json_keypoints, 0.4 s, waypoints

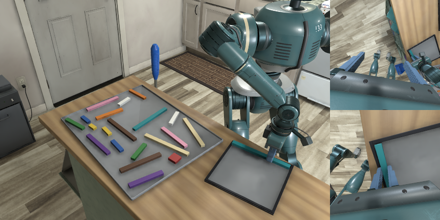R 422 -189 887, -3 -3 -100, 74 -68 0, 16. L 497 79 1182, 0 0 -100, 0 -100 0, 110. Base. Camera 1068 -653 1602, -80 12 -59, 14 99 0
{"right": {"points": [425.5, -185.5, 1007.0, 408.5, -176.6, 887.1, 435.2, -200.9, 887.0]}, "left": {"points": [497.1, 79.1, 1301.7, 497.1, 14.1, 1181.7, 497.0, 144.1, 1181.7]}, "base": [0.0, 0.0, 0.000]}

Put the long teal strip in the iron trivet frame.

{"right": {"points": [420.9, -186.4, 1005.4, 409.5, -175.8, 885.4, 431.6, -196.1, 885.3]}, "left": {"points": [496.5, 79.1, 1301.9, 496.6, 14.1, 1181.9, 496.6, 144.1, 1181.9]}}
